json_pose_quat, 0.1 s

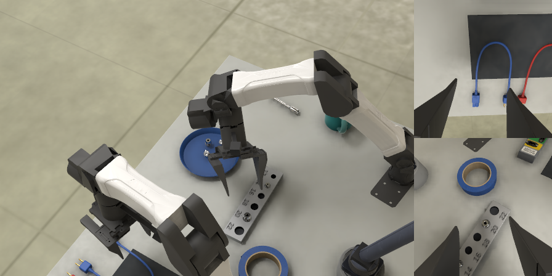R 301 37 118, -51 42 -75, 61 79 2, 75. L 398 298 119, -2 3 -100, 8 100 3, 75. Camera -162 613 1282, 43 -43 -80, -76 -65 -6
{"right": {"position": [0.301, 0.037, 0.118], "rotation": [0.334, -0.300, -0.885, -0.126], "gripper": 0.075}, "left": {"position": [0.398, 0.298, 0.119], "rotation": [0.010, -0.040, -0.999, -0.013], "gripper": 0.075}}

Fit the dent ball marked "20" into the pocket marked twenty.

{"right": {"position": [0.304, 0.034, 0.119], "rotation": [0.335, -0.299, -0.885, -0.124]}}
